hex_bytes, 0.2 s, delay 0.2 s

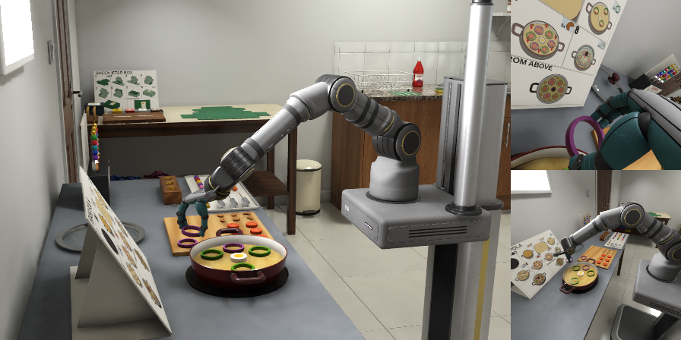R -151 501 1417, -11 99 3, -80 -11 59, 48, tips 13 9 104, 18 70 105, 3 69 105. Base. Camera 1424, 0 24 97, 100 0 0

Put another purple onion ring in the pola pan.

7FA7C080181C7F9811983800800800800800800800800800800800800
